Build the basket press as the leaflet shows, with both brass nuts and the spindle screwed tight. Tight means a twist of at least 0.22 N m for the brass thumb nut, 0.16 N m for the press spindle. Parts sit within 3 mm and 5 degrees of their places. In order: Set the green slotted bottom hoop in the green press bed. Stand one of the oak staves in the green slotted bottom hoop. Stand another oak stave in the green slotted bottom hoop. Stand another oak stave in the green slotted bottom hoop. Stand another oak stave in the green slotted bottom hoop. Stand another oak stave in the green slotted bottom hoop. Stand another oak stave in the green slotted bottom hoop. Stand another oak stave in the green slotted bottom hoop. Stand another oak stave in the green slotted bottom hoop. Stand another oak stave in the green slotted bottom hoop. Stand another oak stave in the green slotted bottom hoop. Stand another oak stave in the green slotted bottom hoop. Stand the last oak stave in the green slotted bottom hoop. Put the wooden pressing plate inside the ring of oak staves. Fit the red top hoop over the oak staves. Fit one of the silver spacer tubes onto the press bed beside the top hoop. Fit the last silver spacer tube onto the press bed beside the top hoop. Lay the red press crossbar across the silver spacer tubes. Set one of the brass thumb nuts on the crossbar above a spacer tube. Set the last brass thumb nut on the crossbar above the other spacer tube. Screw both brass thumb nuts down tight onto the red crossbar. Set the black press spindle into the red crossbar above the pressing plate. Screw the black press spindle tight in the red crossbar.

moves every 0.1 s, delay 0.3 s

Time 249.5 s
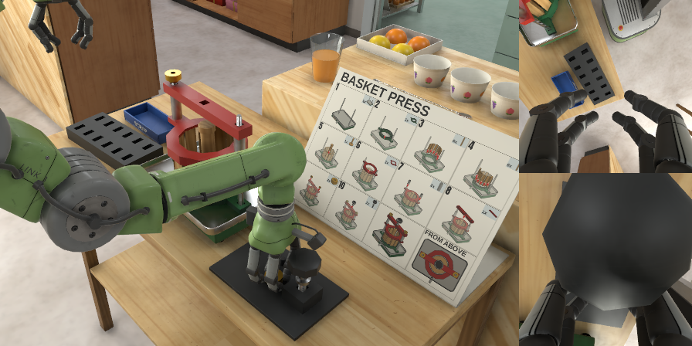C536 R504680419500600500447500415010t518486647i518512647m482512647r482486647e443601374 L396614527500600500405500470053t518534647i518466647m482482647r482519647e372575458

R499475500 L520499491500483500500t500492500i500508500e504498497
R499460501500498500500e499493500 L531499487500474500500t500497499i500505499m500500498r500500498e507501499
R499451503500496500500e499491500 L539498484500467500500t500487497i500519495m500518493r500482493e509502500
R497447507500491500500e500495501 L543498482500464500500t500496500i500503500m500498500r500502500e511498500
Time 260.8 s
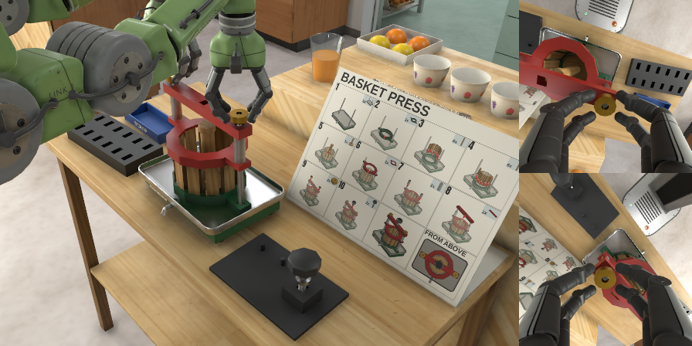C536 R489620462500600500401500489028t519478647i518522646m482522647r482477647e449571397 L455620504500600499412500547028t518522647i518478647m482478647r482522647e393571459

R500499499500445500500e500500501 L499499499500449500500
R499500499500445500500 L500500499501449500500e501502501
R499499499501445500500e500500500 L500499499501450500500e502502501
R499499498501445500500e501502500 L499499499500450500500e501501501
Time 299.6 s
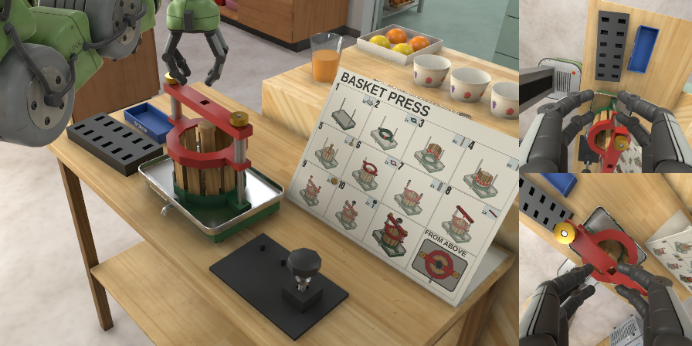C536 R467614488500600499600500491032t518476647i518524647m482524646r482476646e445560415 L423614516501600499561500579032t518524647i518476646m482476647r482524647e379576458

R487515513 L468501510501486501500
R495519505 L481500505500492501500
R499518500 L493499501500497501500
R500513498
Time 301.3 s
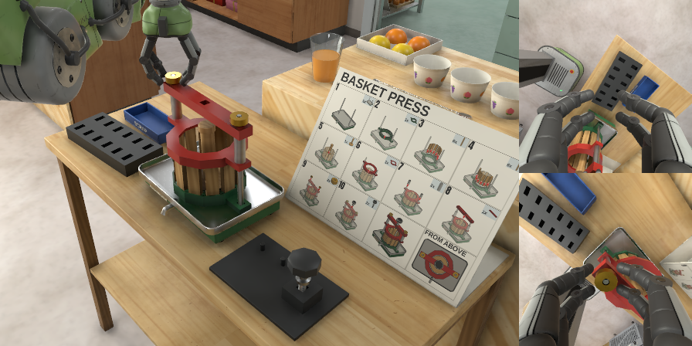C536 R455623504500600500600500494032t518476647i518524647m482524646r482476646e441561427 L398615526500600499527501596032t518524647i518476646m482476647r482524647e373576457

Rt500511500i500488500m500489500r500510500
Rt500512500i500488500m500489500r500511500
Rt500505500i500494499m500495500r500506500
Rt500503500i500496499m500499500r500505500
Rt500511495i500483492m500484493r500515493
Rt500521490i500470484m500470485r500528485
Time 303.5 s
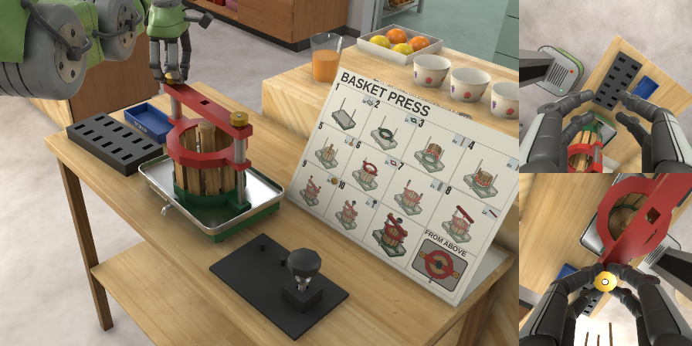C536 R455623503500600500467500406003t519490646i518509646m482511646r482489646e442568428 L398615526500600499527501596032t518524647i518476646m482476647r482524647e373576457

R500499498500555500500t499502500i500498499
R500500499500555500500r500501499
R500500498500555500500m500498499
R500499498500555500500r500499500
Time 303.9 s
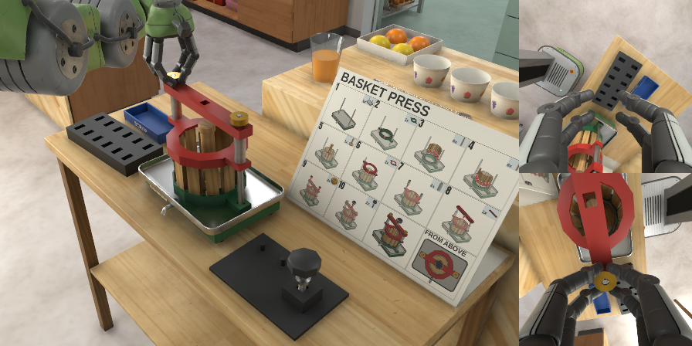C536 R455623503500600500409500458003t519490646i518509646m482512646r482489646e442571428 L398615526500600499527501596032t518524647i518476646m482476647r482524647e373576457

R500500498500555500500t499501499
R500500498500555500500i500499500m500498500
R500499498500555500500r500499501
R500499498500555500500t500503499m500497499
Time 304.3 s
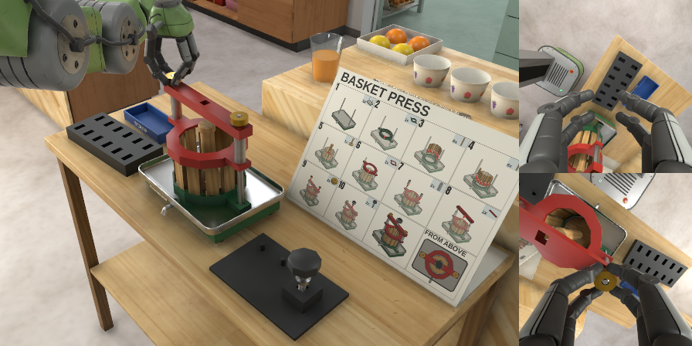C536 R455623504500600500406500535004t519490647i518509646m482512646r482489646e442573428 L398615526500600499527501596032t518524647i518476646m482476647r482524647e373576457

R500500498500556500500i500497499m500496498r500501500
R500500498500556500500i500498499r500500499
R500500498500556500500m500497499r500499500
R500499498500544500500t499502499i500499499m500498499
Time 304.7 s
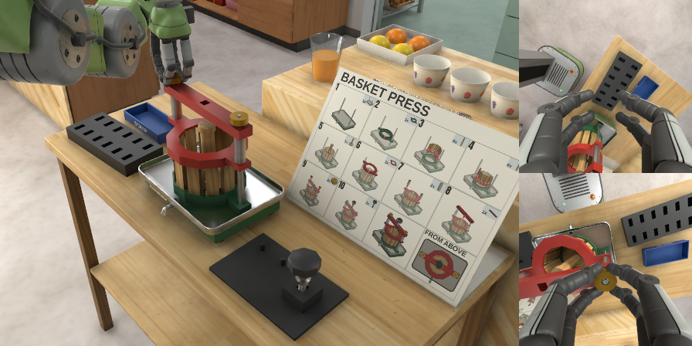C536 R455623504500600500460500592004t519489646i518509646m482512647r482489646e442575429 L398615526500600499527501596032t518524647i518476646m482476647r482524647e373576457

R500499498500523500500t499503499i500498499m500497499
Rt499504499i500497499m500495499r500501500
Rt500505498i500496499m500494498r500502499
hold
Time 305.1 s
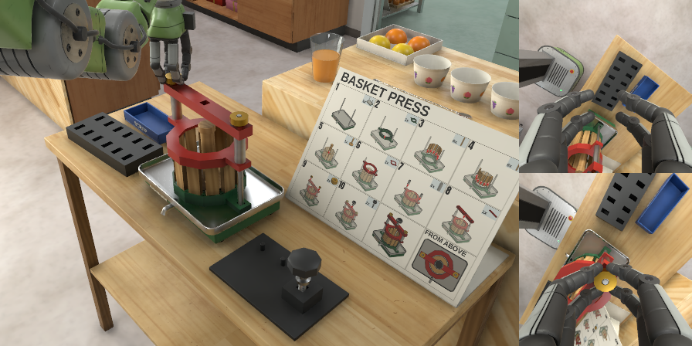C536 R455623504500600500525500597004t519489646i518509646m482512646r482490646e442576429 L398615526500600499527501596032t518524647i518476646m482476647r482524647e373576457

R500499498500506500500t500504499i500497499m500496499r500501500
R500499498500512500500t499503499i500498499m500497499r500499500
R500499498500513500500
R501499498500509499500t499502499i499500500m500497499
Ri500501501m500496499
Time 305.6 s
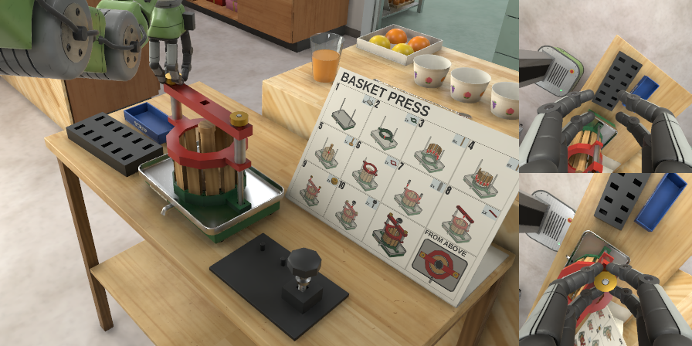C536 R455623504500600500528500596003t519490646i518509646m482512646r482490646e442576429 L398615526500600499527501596032t518524647i518476646m482476647r482524647e373576457

hold
Rm500495498
Rt500501500i500501500m500497499r500502500
Rt500501500i500500499m500499500r500501500
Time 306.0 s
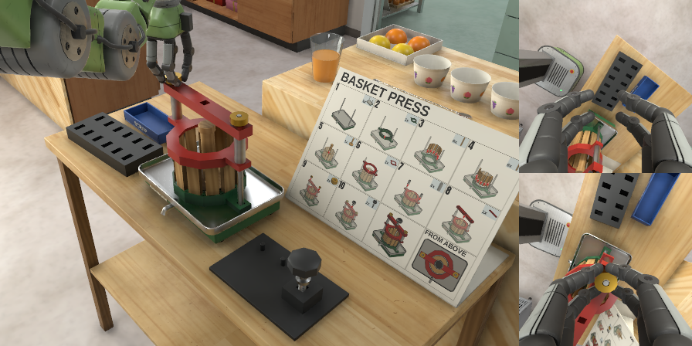C536 R454623504500600500539500592002t518490646i518508646m482514647r482486647e442576429 L397615526500600499527501596032t518524647i518476646m482476647r482524647e373576457

Rt500499500i500501500m500501500r500499500
Rt500498500i500502500m500502500r500498500
Rt500497500i500503500m500502500r500497500
Rt500497500i500504500m500503500r500497500
Rt500491500i500514501m500508500r500492500
Ri500518501m500509499
Rt500494500i500519501m500505499r500497500
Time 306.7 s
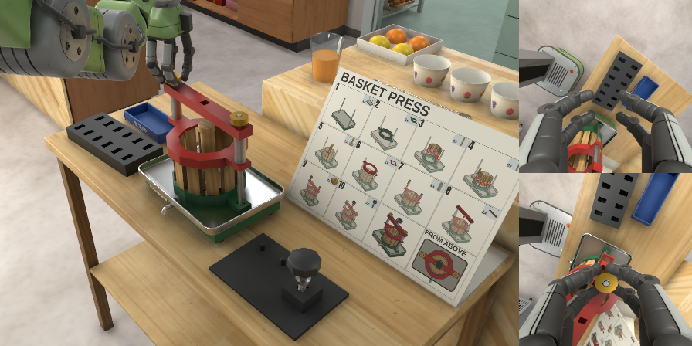C536 R454623504500600499540501592005t518487647i518508645m482517647r482483647e442576429 L398615526500600499527501596032t518524647i518476646m482476647r482524647e373576457

Ri500508501m500500499
R499498499500497500500i500499501m500498500
R498496499500493500500i500496500m500498500
R499495499500481500500
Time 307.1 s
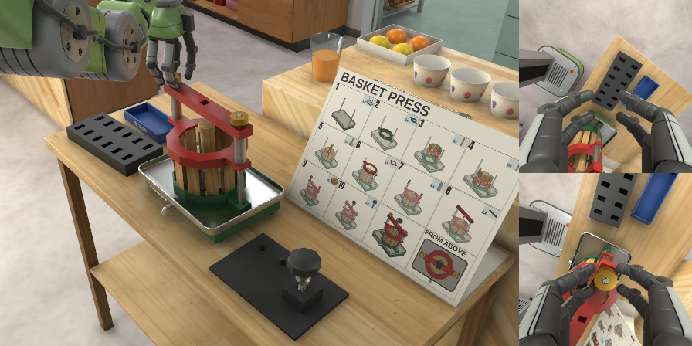C536 R455623503500600500540500592031t518479647i518525646m482525646r482477647e442576429 L398615526500600499527501596032t518524647i518476646m482476647r482524647e373576457

R499495498500465500500
R500497498500454500500
R500498498501450500500
R500500498500461501500
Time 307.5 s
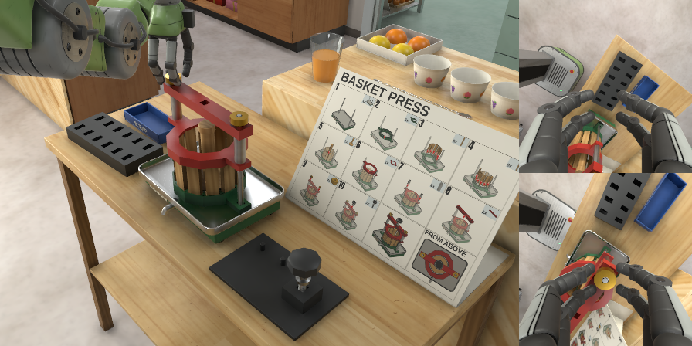C536 R455622504500600499520501598029t518478647i518523647m482523646r482478647e442576429 L398615526500600499527501596032t518524647i518476646m482476647r482524647e373576457

R500504498500481500500
R500504499
R499503498500500500500
hold
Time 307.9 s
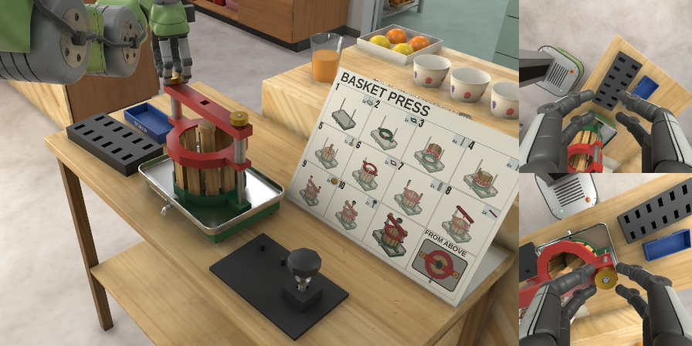C536 R455622503500600500460500592028t518478647i518523646m482523646r482478647e442575429 L398615526500600499527501596032t518524647i518476646m482476647r482524647e373576457

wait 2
Rt500506500i500495500m500495500r500506500
Rt500512500i500489500m500489500r500512500
Rt500508500i500488500m500488500r500508500
Rt500509497i500487496m500487496r500514495
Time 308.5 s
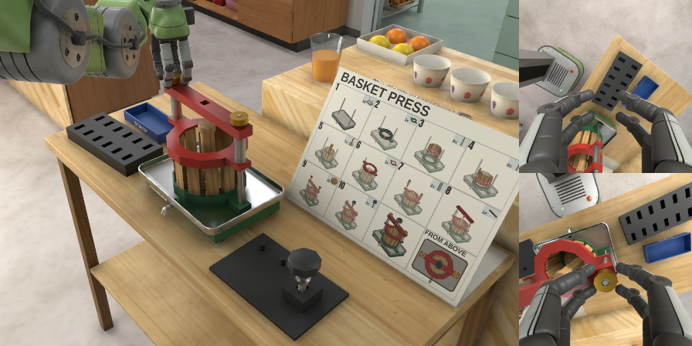C536 R455623503500600500459500591028t518478647i518523646m482523646r482478647e442575429 L398615526500600499527501596032t518524647i518476646m482476647r482524647e373576457

Rt500516491i500477488m500477488r500526486
Rt500518490i500475486m500475486r500529484
R500498498500504500500t500517491i500475486m500474486r500529484
R500497498500512500500t500514493i500478488m500477488r500527486
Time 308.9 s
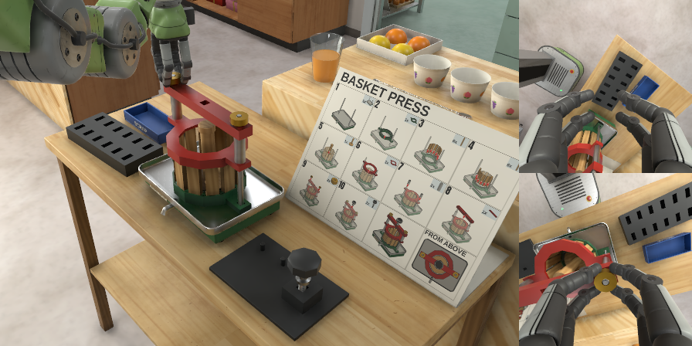C536 R455623503500600500459500591009t518488647i518513647m482513647r482486647e442575429 L398615526500600499527501596032t518524647i518476646m482476647r482524647e373576457

R500497499501516500500t499514492i500477487m500475486r500527485
R500497498501516500500t499518490i500473484m500472483r500530482
R500497497500511500500t498515491i500472483m500469481r500533480
R500497498500506500500t498516490i500471481m500467479r500535478
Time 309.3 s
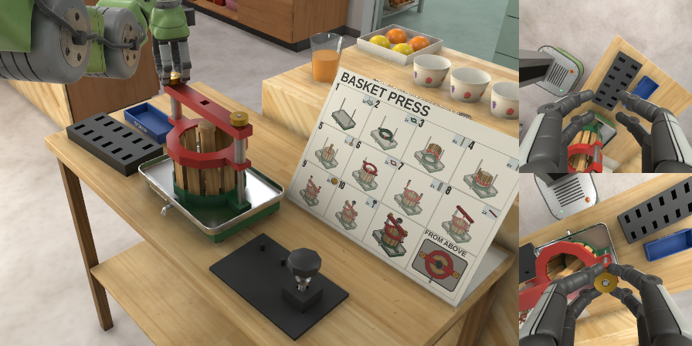C536 R455624503500600499466501594003t519491644i518510645m482512645r482489646e442575429 L398615526500600499527501596032t518524647i518476646m482476647r482524647e373576457

Rm500468480r500533479
R500497497t499512493i500473483m500469481
Rt499509495i500475484m500471483r500531481
R500497497500504500500t499508496i500477486m500473485r500529483
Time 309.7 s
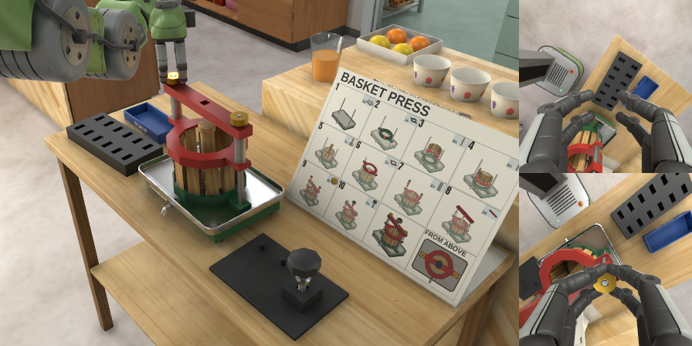C536 R455624504500600500482500598000t520499641i518507644m482511645r482489645e441576429 L398615527500600499527501596032t518524647i518476646m482476647r482524647e372576457

R500497497500510500500t498506496i500478486m500474485
R500497497500512501500t498505497i500480488m500475486r500527485
Rt498505497i500481489m500476487r500525486
Rt498505497i500482490m500477488
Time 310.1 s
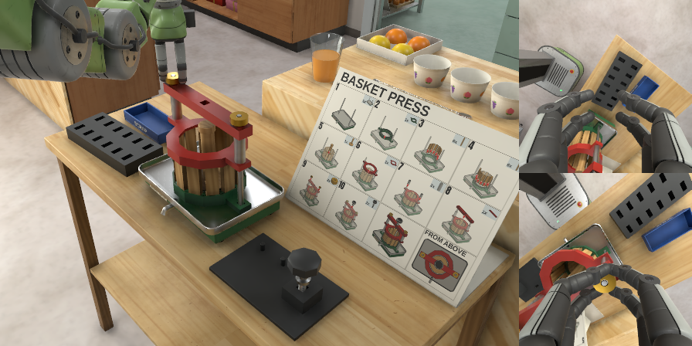C536 R455624504500600500486500599000t520501640i518507644m482511645r482489645e441576429 L398615527500600499527501596032t518524647i518476646m482476647r482524647e372576457

Rt498505497i500483490r500524487
Rm500478488r500523487
Rt498503498i500486492m500481490r500520489
Rt498493502i500497497m500492496r500508495
Rt498483505i500511502m500506501r500493500
Rt498480506i500515503m500510502r500489502
Rt499481504i500516503m500511501r500488501
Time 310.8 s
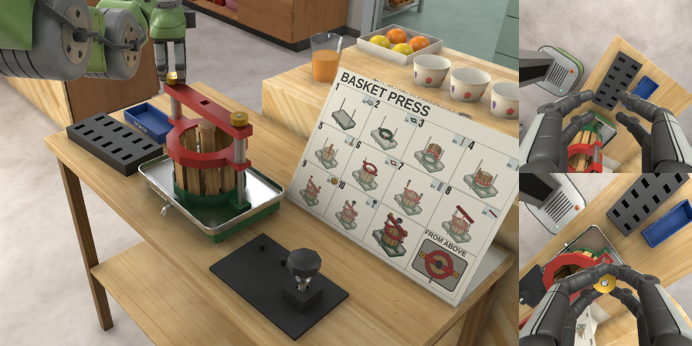C536 R455624504500600500493500600000t521499641i518506644m482511645r482490645e442576429 L398615527500600499527501596032t518524647i518476646m482476647r482524647e373576457

Rt499488502i500510502m500508501r500490501
Rt499498500i500503500m500503500r500497500
hold
R500498499500498500500t500503500i500499500m500499500r500502500
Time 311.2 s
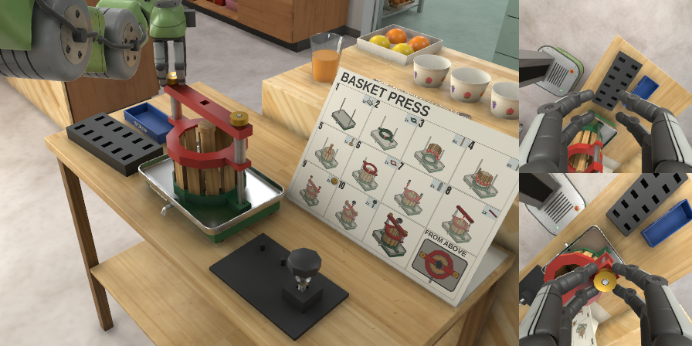C536 R455623503500600500494500600024t519479647i518520646m482520646r482480646e442576429 L398615526500600499527501596032t518524647i518476646m482476647r482524647e373576457

R500496498500493500500t500502500
R500495497500483500500
R500495498501471500500
R500499498501473500500
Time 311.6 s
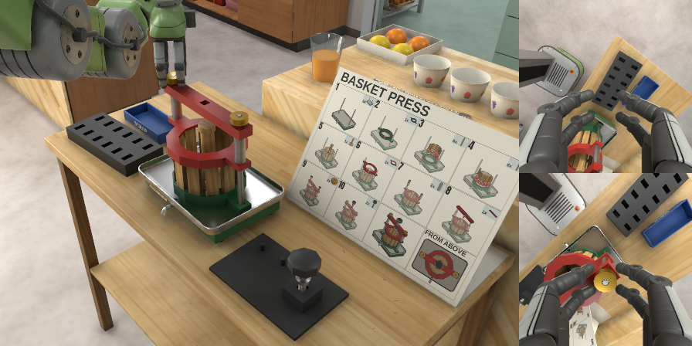C536 R455623504499600500493500600030t518477647i518523646m482523646r482477646e442576429 L398615526500600499527501596032t518524647i518476646m482476647r482524647e373576457

R500503498500486500500
R500504498
R500502499
hold
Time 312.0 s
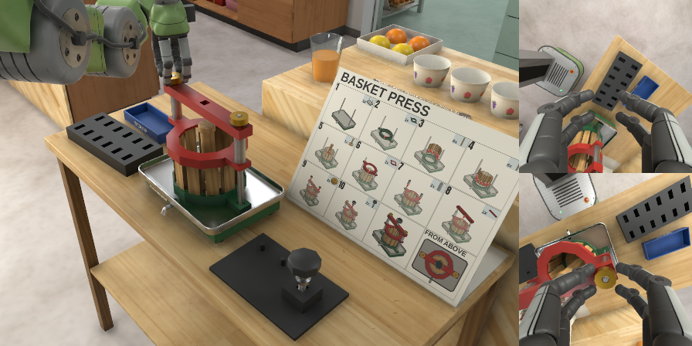C536 R455622503500600500461500592029t518478647i518522647m482522646r482478646e442575429 L398615526500600499527501596032t518524647i518476646m482476647r482524647e373576457

hold
hold
Rt500506500i500495500m500495500r500505500
hold
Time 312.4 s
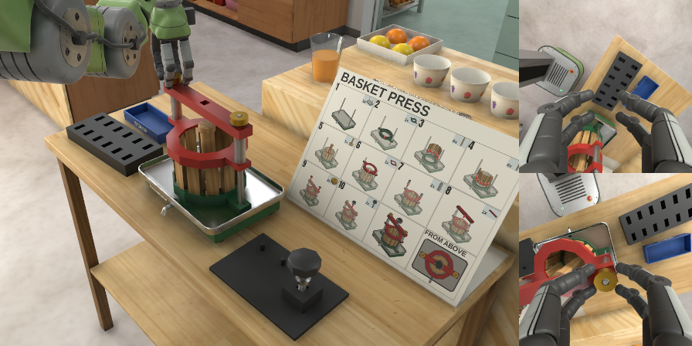C536 R455623504500600500458500591029t518478647i518522647m482522646r482478646e442575429 L398615526500600499527501596032t518524647i518476646m482476647r482524647e373576457

Rt500506500i500495500m500495500r500505500
Rt500506500i500495500m500495500r500505500
Rt500506500i500495500m500495500r500505500
Rt500506500i500495500m500495500r500505500
Rt500500499i500495500m500495500r500505500
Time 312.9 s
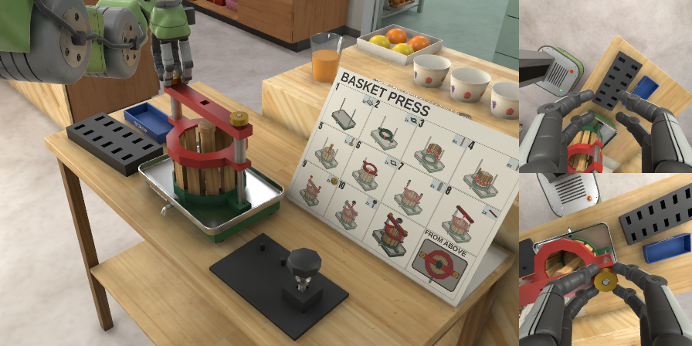C536 R455623503500600500458500591017t518485647i518517647m482517646r482483646e442575429 L398615526500600499527501596032t518524647i518476646m482476647r482524647e373576457

Rt500507496i500490496m500491496r500509496
Rt500520489i500473485m500473485r500527485
Rt500525486i500466479m500467479r500534479
R500498498500504500500t500522488m500469481
R500498499500511500500i500469481m500470482r500532481
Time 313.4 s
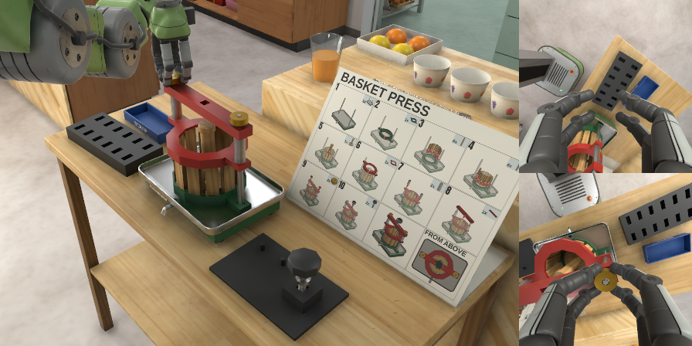C536 R455623503500600500458500591009t518488646i518513647m482513647r482487647e442575429 L398615526500600499527501596032t518524647i518476646m482476647r482524647e373576457

R500497499500516500500t499523487i500465478m500466478r500535478
R500497498501516500500t498520487i500463475m500463475r500539474
R500497497501512500500t498516489i500461471m500461471r500542470
Ri500461470r500541470
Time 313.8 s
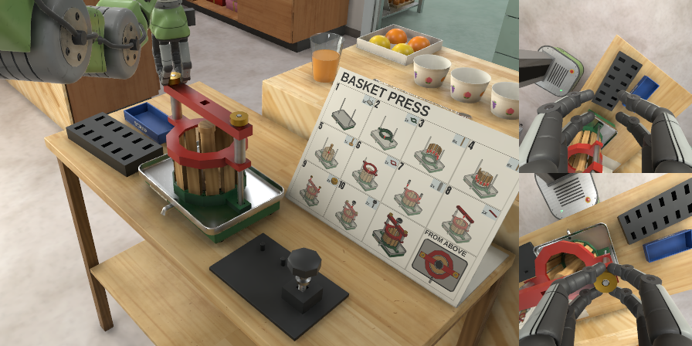C536 R455624504500600499465500594000t520498643i518510645m482510645r482488645e442575429 L398615527500600499527501596032t518524647i518476646m482476647r482524647e373576457

hold
Rr500539471
Ri500460469
R499497497500504500500m500468477
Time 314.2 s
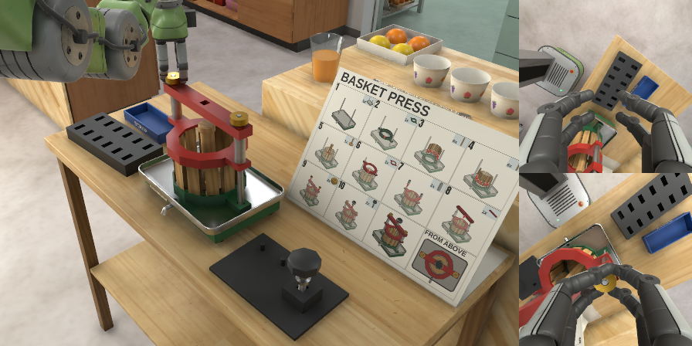C536 R455624504499600500480500598000t521503640i518509645m482509645r482491645e442576429 L398615527500600499527501596032t518524647i518476646m482476647r482524647e372576457

R499497497500511499500m500467475
R499497497500512499500
Rm500466474
R499497498
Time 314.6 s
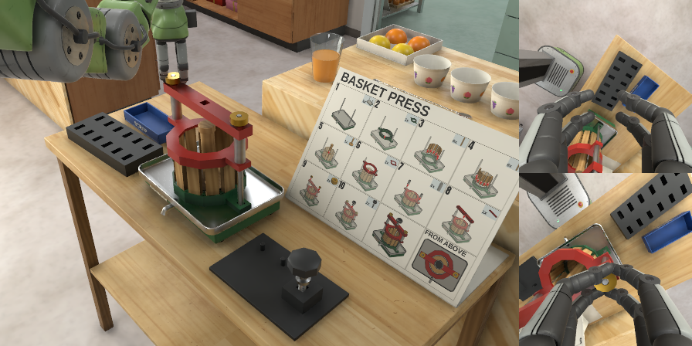C536 R455624504499600500483500598000t521504639i518510646m482504643r482492645e442576429 L398615527500600499527501596032t518524647i518476646m482476647r482524647e373576457

hold
Ri500461470
Rt498513490i500465474m500470478r500534475
Rt498500499i500482489m500486492r500517490
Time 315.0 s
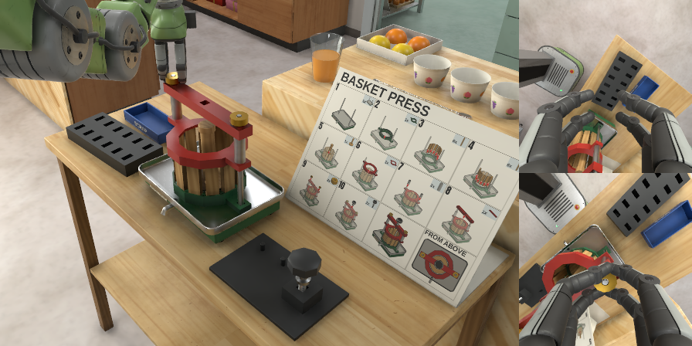C536 R455624504500600500492500600000t522503640i518508645m482505643r482493645e442576429 L398615527500600499527501596032t518524647i518476646m482476647r482524647e372576457

Rt498483505i500505499m500509501r500494500
Rt496476507i500514502m500517504r500486502
Rt496474507i500515502m500519504r500485502
Rt497480504i500513502m500519504r500486502
Rt499494501i500505501m500508501r500495501
Rt500502499i500499500m500501500r500501500
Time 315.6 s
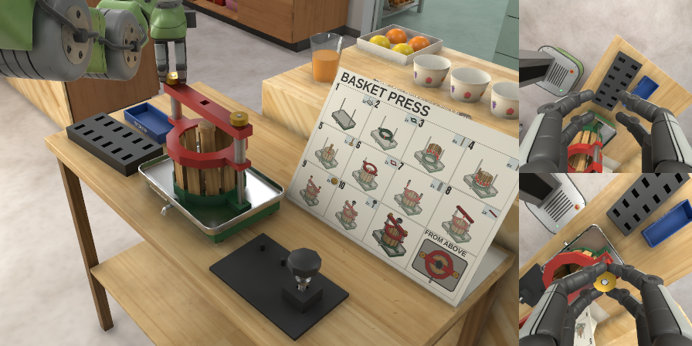C536 R455623504500600500493500600008t521490644i518514645m482509644r482487645e442576429 L398615527500600499527501596032t518524647i518476646m482476647r482524647e372576457

R500499499500498500500t500505499m500497500
R500497499500493500500m500497499
R500495498500487500500t500502500
R500495497500482500500
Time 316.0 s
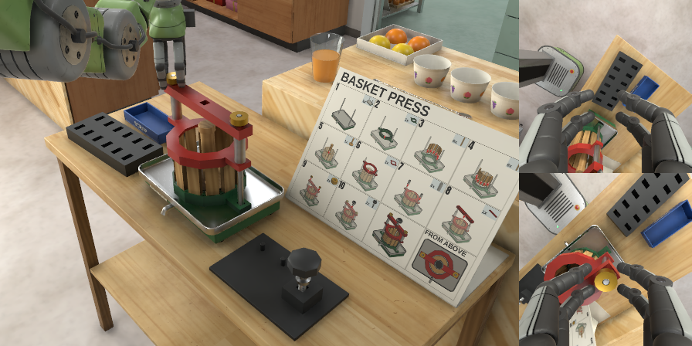C536 R455623503500600500493500600034t518474647i518524647m482525647r482476647e442576429 L398615526500600499527501596032t518524647i518476646m482476647r482524647e373576457

R500498497500485500500
R500503498500493500500
R500504499
hold
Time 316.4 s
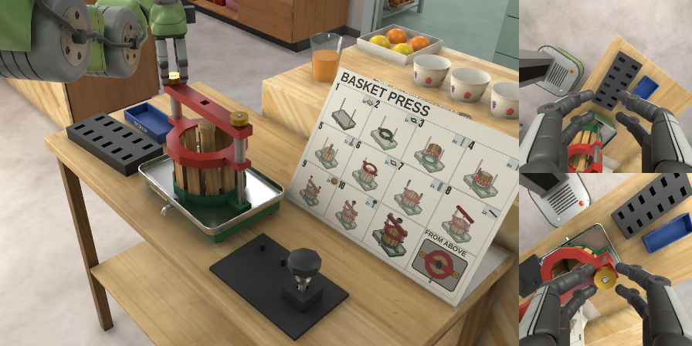C536 R455622503500600500476500597028t518478647i518522647m482522646r482478647e442575429 L398615526500600499527501596032t518524647i518476646m482476647r482524647e373576457

hold
hold
hold
Rt500505500i500495500m500496500r500506500
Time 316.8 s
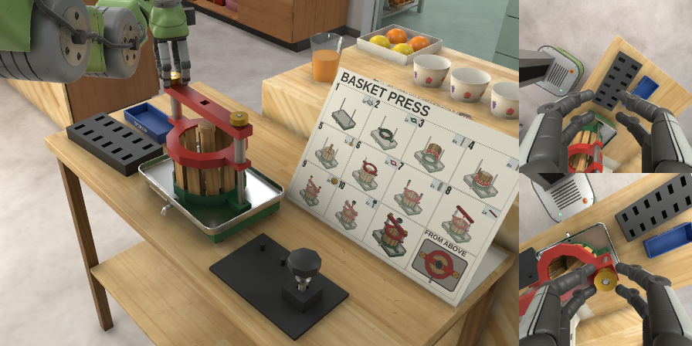C536 R455623504500600500470500595028t518478647i518522647m482522646r482478647e442575429 L398615526500600499527501596032t518524647i518476646m482476647r482524647e373576457

hold
Rt500505500i500495500m500496501r500506500
Rt500505500i500494500m500496501r500506500
Rt500505500i500495500m500495500r500506500
Rt500505500i500494500m500494500r500506500
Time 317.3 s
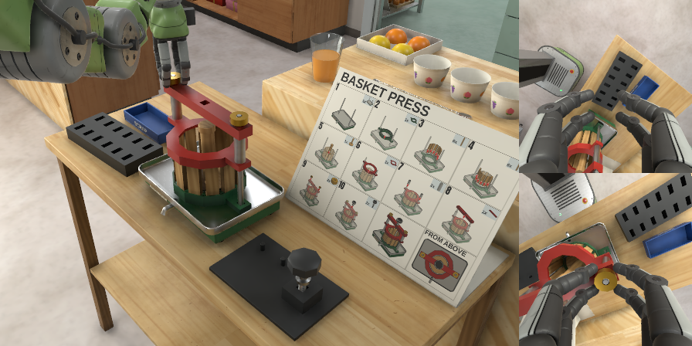C536 R455623503500600500470500595020t518482647i518518647m482519646r482483647e442575429 L398615526500600499527501596032t518524647i518476646m482476647r482524647e373576457

Rt500501500i500494500m500494500r500501500
Ri500499499m500497499
Rt500514494i500481491m500482491r500520490
R500500498t500526485i500465478m500466479r500537477
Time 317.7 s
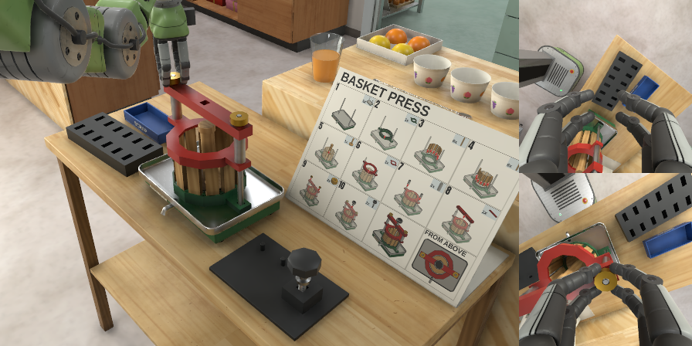C536 R455623503500600500470500595011t518487647i518514647m482514647r482487648e442575429 L398615526500600499527501596032t518524647i518476646m482476647r482524647e373576457

Rt500529482i500461473m500462474r500541471
Rt500527483i500462474m500463475r500539473
R499498498500504500500t499526485m500463476r500538474
R500498498500511500500i500461473m500462474r500540472
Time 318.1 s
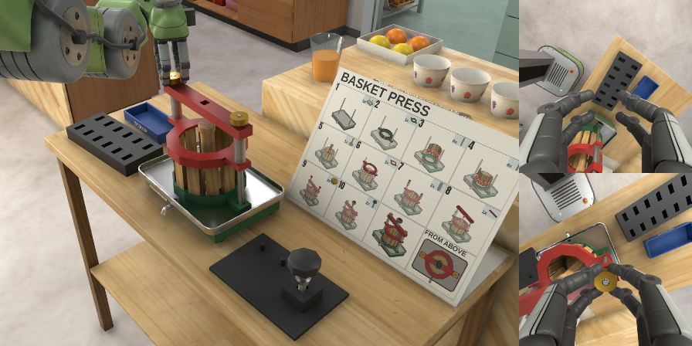C536 R455623503500600500470500595005t519490645i518511646m482511646r482490646e442576429 L398615526500600499527501596032t518524647i518476646m482476647r482524647e373576457

R500498497500515500500t498515490i500459469m500460470r500544467
R500498497501516500500
R499498497501512500500r500542468
R499498498500506500500m500464473
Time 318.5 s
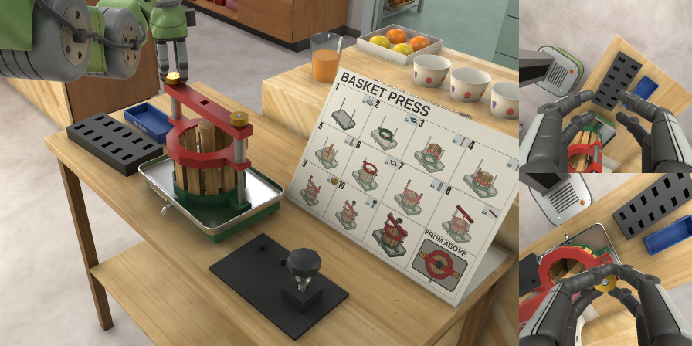C536 R455623504500600499479501598000t520503639i518509645m482510645r482490646e442576429 L398615527500600499527501596032t518524647i518476646m482476647r482524647e373576457

hold
hold
R499498498501508499500
R499498498500514500500
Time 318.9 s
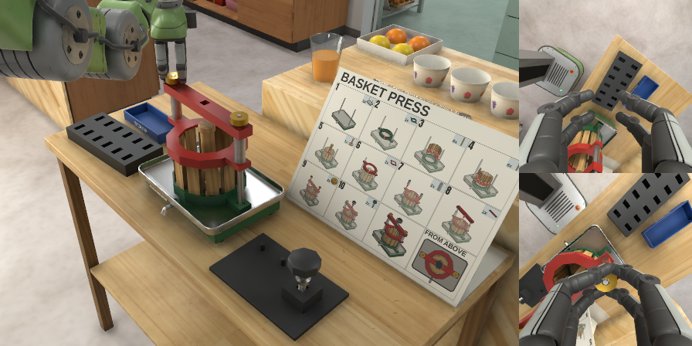C536 R455624503499600499492500600000t521503639i518510646m482506643r482493645e442576429 L398615526500600499527501596032t518524647i518476646m482476647r482524647e373576457

R499498498500510500500t496517489i500457467m500463472r500540468
hold
hold
R499498498500502500500t497516490i500458468m500464473r500539470
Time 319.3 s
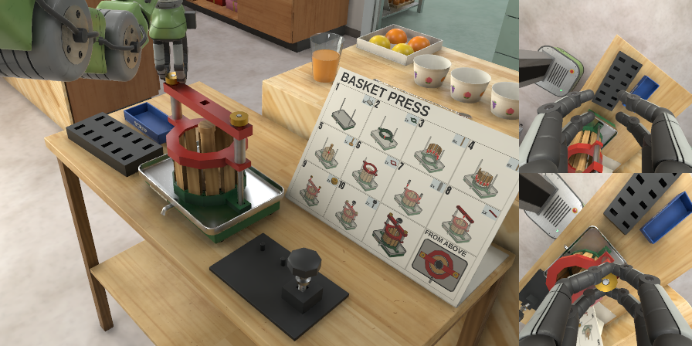C536 R455623503499600500503500600000t522503639i518509646m482506643r482495645e442576429 L398615526500600499527501596032t518524647i518476646m482476647r482524647e373576457

Rt497508495i500468479m500474483r500529480
Rt497491503i500491494m500496497r500504495
Rt497477507i500510500m500514503r500486501
Rt497473508i500513500m500517503r500483501
Rt497470509i500514501m500519504r500483502
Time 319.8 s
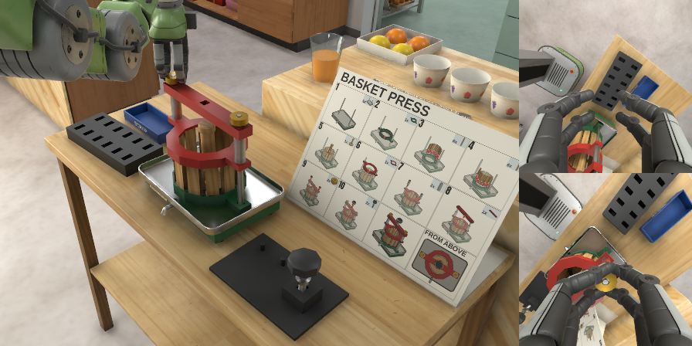C536 R455623504499600500504500600000t522504639i518510646m482505643r482495645e442576429 L398615526500600499527501596032t518524647i518476646m482476647r482524647e373576457

Rt497482503i500508501m500513502r500488501
Rt499498500i500502500m500503500r500497500
R500499499t499505499i500499500m500498499r500502500
R500497500500495500500t500506499
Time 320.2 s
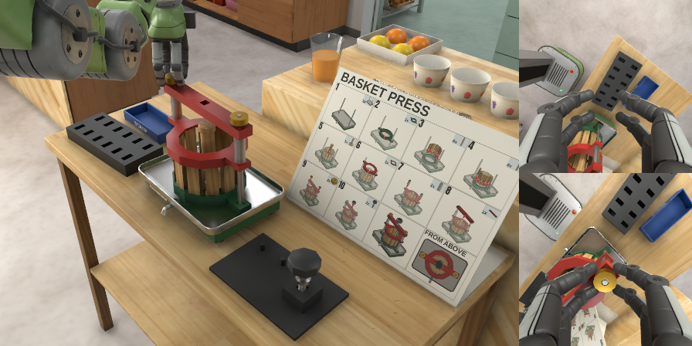C536 R455623504500600500505500600027t520477647i518521646m482520647r482479646e442576429 L398615527500600499527501596032t518524647i518476646m482476647r482524647e372576457

R500495499500489500500m500498500r500503500
R500495498500481500500
R500496498500475500500t500501500
R500497498500472500500
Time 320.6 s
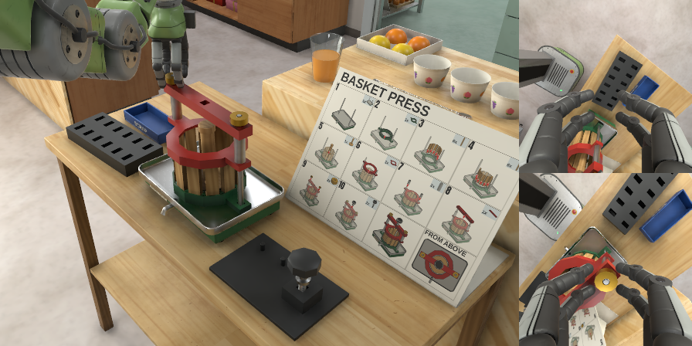C536 R455623503500600500503500600030t518476647i518522646m482523646r482476646e442576429 L398615526500600499527501596032t518524647i518476646m482476647r482524647e373576457

R499499498500473500500
R500503498500483500500
R500505498
R500504498
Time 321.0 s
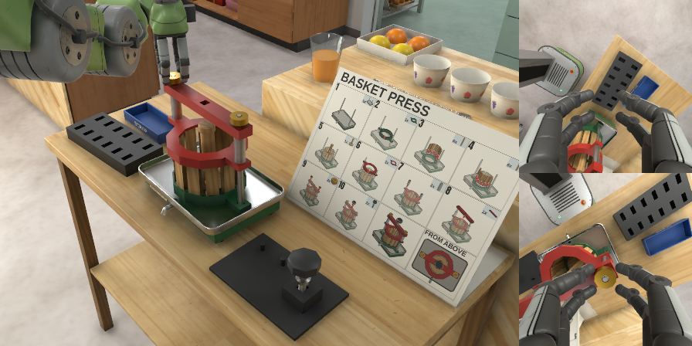C536 R455621503500600500469500595028t518478646i518522646m482522647r482478646e442575429 L398615526500600499527501596032t518524647i518476646m482476647r482524647e373576457

R500500499501500500500
hold
R500499498
Rt500502500i500498500m500497500r500502500
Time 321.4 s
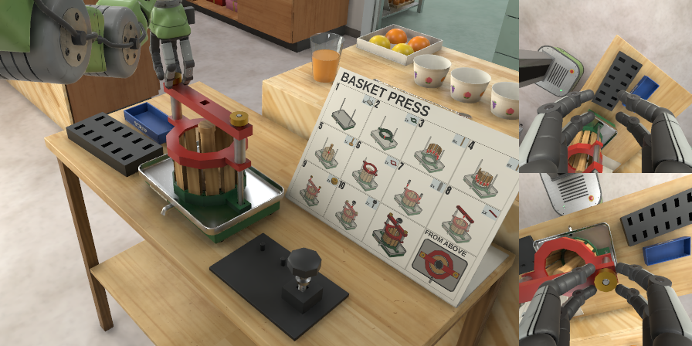C536 R455623503500600499455500589028t518478646i518522646m482522647r482478646e442575429 L398615526500600499527501596032t518524647i518476646m482476647r482524647e373576457

Rt500504500i500496500m500495500r500504500
Rt500504500i500496500m500495500r500504500
Rt500504500i500496500m500495500r500504500
Rt500504500i500496500m500495500r500504500
